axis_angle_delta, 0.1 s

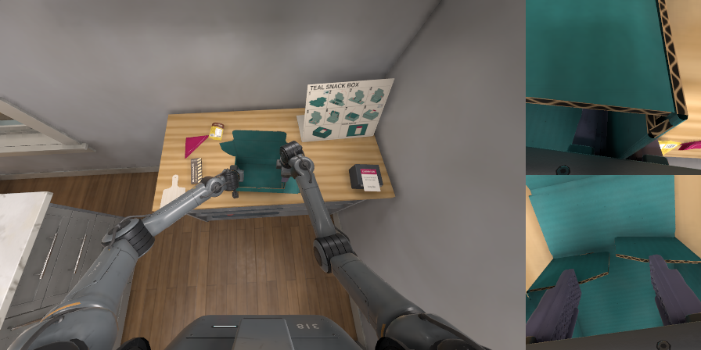R 537 -104 84, 0 0 -100, -100 5 0, 66. L 566 141 32, 55 3 -84, 4 100 6, 16. Base. Head 0 69. Camera 217 0 876, 36 0 -93, 0 -100 0

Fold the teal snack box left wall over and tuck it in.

right position: -0.4 -0.1 -0.7; rotation: 0.31 0.59 -0.75 0.2; gripper: 6.6
left position: -0.2 -0.1 -1.5; rotation: 0.96 -0.09 0.27 1.8; gripper: 1.3
base: 0.0 0.0 0.0
